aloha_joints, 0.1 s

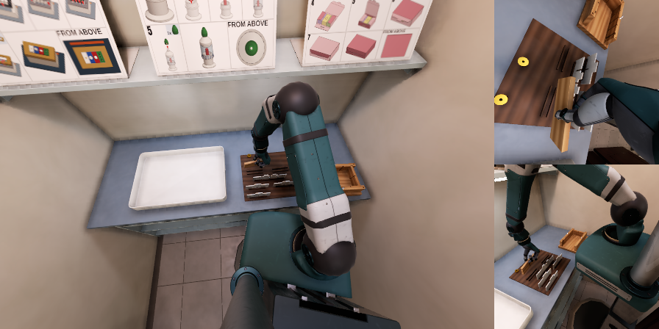R joints -27 53 103 39 125, 451 221 147, -10 50 -86, -23 -85 -47, 0, tips 38 32 125, 20 44 117, 5 36 71. Torso joints 870. Base. Camera 4 185 964, 47 9 -88, 18 -98 0
[-0.473, 0.919, 1.792, 0.676, 2.181, 0.00, 0.038, 0.032, 0.125, 0.020, 0.044, 0.117, 0.005, 0.036, 0.071, 0.870, 0.000, 0.000, 0.000]

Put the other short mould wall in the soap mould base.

[-0.452, 0.917, 1.803, 0.664, 2.132, 0.00, 0.033, 0.038, 0.125, 0.020, 0.040, 0.114, 0.005, 0.036, 0.071, 0.870, 0.000, 0.000, 0.000]
